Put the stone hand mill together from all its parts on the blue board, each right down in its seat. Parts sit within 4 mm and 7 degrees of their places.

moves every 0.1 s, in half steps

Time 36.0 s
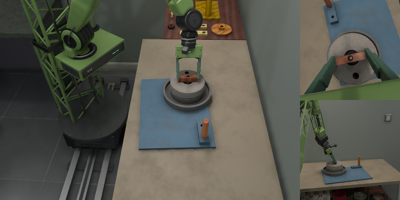C545 R526721494498588453400499503078e466572553

R498524501
R498534501
R500538500
R500538500
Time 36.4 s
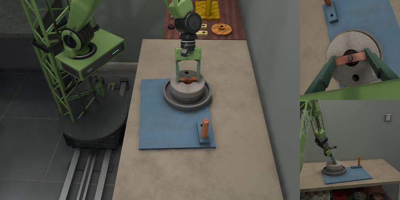C545 R526724494499588452400500503079e469573552

R499542498
R499544498
R499542498
R499526498
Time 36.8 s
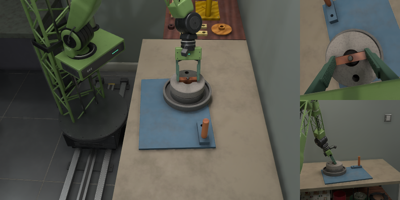C545 R526724494499587451400500503078e469573552

R499512498
R499510498
hold
hold
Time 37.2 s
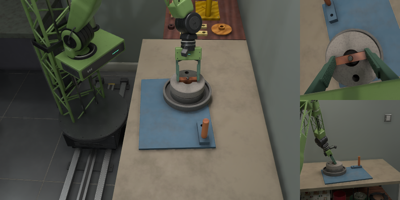C545 R526724494499588452400500503078e468573552

R500500500500500500500
hold
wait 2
R500500500500500500510
R500500500500500500508
